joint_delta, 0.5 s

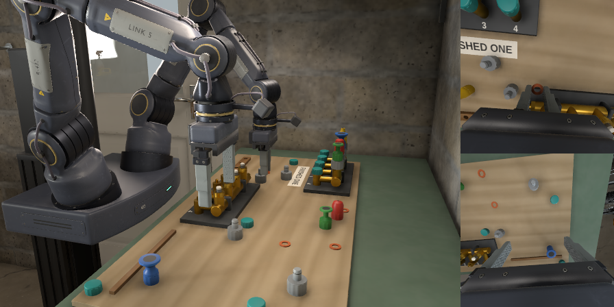R joints 5 20 3 92 -23 68 6, 468 -286 196, 0 0 -100, 1 -100 0, 110. L joints -12 31 -7 109 -24 44 24, 435 178 79, 1 0 -100, 1 -100 0, 24. Torso joints 512. Base. Camera 715 -909 447, -32 91 -27, 94 33 -3

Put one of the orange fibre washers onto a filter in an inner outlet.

R500501500499500500500500 L372439528546517564627497 B500500500
